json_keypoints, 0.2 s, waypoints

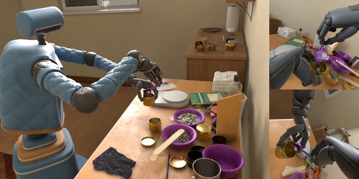R 620 -370 193, 45 -24 -86, 57 82 7, 0, tips 17 40 123, 24 53 124, 6 53 124, -14 42 56. L 580 -332 105, -19 -81 -55, -97 23 0, 53, tips 17 -10 124, 27 -80 125, 6 -78 124, -14 -43 57. Camera 119 -1286 667, 34 84 -43, 91 -41 -9
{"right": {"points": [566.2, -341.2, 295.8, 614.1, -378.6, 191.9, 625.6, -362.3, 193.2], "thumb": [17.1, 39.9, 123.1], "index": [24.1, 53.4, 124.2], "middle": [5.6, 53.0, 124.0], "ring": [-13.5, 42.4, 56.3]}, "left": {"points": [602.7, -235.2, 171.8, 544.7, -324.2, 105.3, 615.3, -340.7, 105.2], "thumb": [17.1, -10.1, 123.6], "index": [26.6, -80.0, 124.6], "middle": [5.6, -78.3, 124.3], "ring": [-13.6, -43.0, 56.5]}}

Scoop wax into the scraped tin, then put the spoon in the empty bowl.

{"right": {"points": [530.5, -384.1, 279.7, 600.9, -393.7, 182.5, 611.3, -378.7, 190.6], "thumb": [19.7, 57.0, 116.2], "index": [23.1, 43.8, 120.3], "middle": [5.6, 46.7, 120.9], "ring": [-13.4, 42.4, 56.2]}, "left": {"points": [603.6, -235.2, 171.3, 552.8, -326.0, 104.8, 609.0, -339.0, 104.8], "thumb": [17.8, -24.0, 122.6], "index": [25.7, -72.5, 123.4], "middle": [5.6, -72.5, 123.0], "ring": [-13.4, -42.2, 56.5]}}
